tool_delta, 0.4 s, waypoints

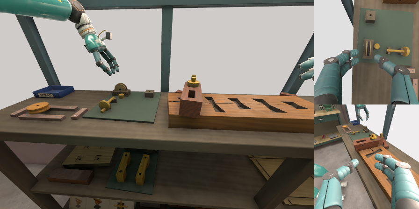R 300 44 213, -76 44 48, 53 0 85, 37, tips 0 -28 145, 12 26 146, -12 26 146. L -204 103 518, 43 90 -4, -10 1 -99, 35, tips 0 27 146, 12 -26 147, -12 -26 147. Base. Head 33 28. Camera 223, 0 47 88, 100 0 0

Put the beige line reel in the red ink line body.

R500500500500500500499t500500500i500500500m500500500 L493508560500499503501t500500500i500500500m500500500 B500500500 E499500
